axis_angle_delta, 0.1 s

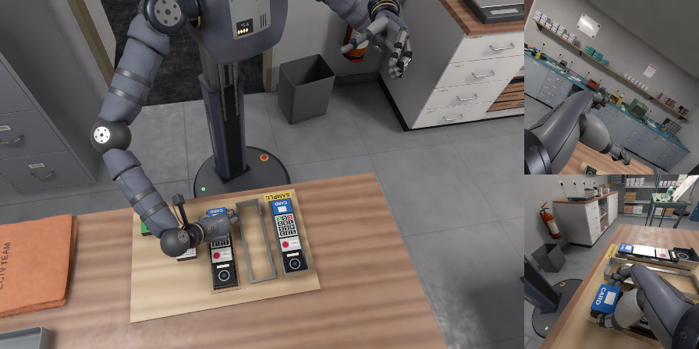R 407 -309 49, -55 23 -80, 39 92 -1, 61, tips 16 7 124, 24 84 126, 7 84 125, -10 43 56, -22 42 51. L 498 50 553, 21 -95 -23, -96 -16 -24, 96, tips 15 12 123, 21 -106 124, 4 -106 125, -13 -107 122, -28 -104 102. Camera 871 -458 1011, -45 30 -84, 54 84 1

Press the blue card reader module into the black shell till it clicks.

right position: -0.3 -0.1 1.3; rotation: -0.37 -0.93 0.00 7.8; gripper: 6.6; thumb: -0.1 -0.1 0.0; index: 0.0 0.3 0.0; middle: -0.1 0.3 0.0; ring: 0.0 -0.2 0.6; little: 0.1 -0.2 0.5
left position: -0.1 0.0 0.0
